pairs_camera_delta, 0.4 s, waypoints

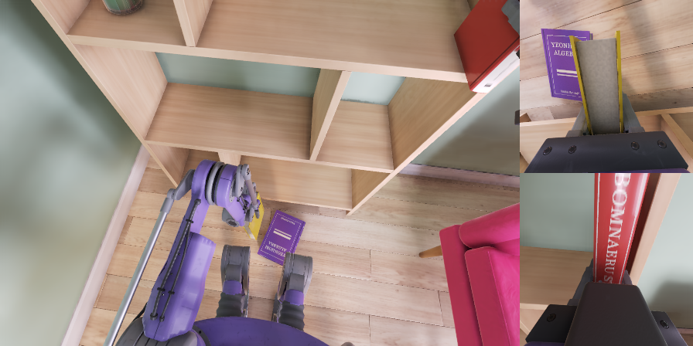R 408 -252 387, 14 -82 56, 99 13 -6, 32. L -30 188 1132, 10 53 84, -96 -17 22, 32. Head 8 64. Camera 1269, 0 -44 -90

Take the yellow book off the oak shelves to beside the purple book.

R: position x=+0 y=+0 z=+0 rotation rx=+0.2 ry=+0.1 rz=+0.1 grip=-32 | L: position x=+154 y=+22 z=-8 rotation rx=+0.5 ry=-5.7 rz=-13.4 grip=-32
